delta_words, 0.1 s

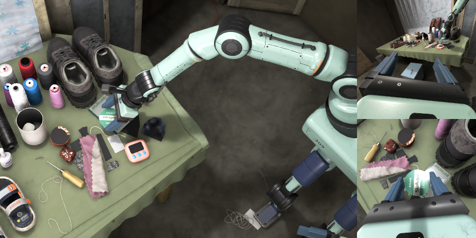R -78 1688 742, -52 85 -11, -19 1 98, 66. L 446 1524 320, -97 7 24, 25 43 87, 94. Camera 1763, 7 91 40, 100 -8 0

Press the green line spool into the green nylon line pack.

R left 9 down 11 away 39 cw 4 close 10 L right 0
